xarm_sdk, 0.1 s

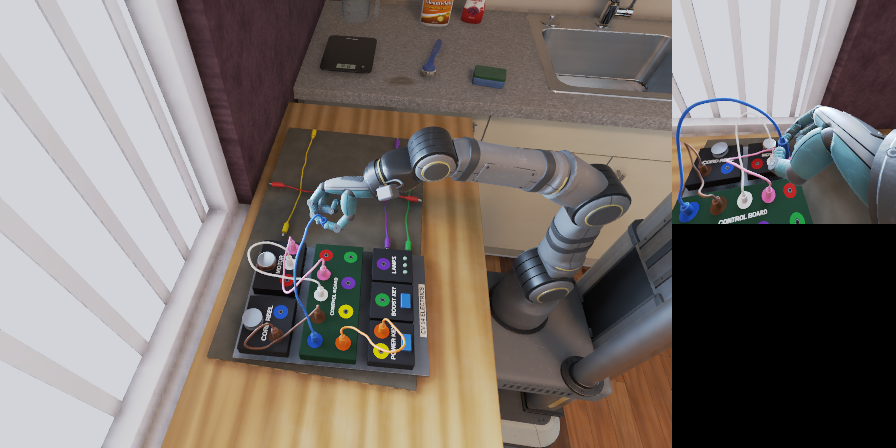R 530 108 1090, 34 51 -79, 86 -51 4, 1, tips 15 29 90, 15 48 92, 6 38 53. Base. Camera 448 507 1623, 9 -61 -79, -99 -14 -1
arm.set_servo_cartesian([530.3, 108.2, 1090.0, 177.2, -37.8, 61.0])
arm.set_gripper_position(9)
arm.move_thumb(15.4, 29.5, 90.0)
arm.move_index(15.4, 47.9, 91.7)
arm.move_middle(5.7, 38.0, 52.7)
base.move(0.0, 0.0, 0.0)

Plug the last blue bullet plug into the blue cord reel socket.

arm.set_servo_cartesian([550.8, 152.5, 1096.2, 178.4, -49.0, 58.0])
arm.set_gripper_position(0)
arm.move_thumb(16.6, 40.7, 84.5)
arm.move_index(17.8, 36.6, 85.2)
arm.move_middle(5.6, 37.3, 53.3)
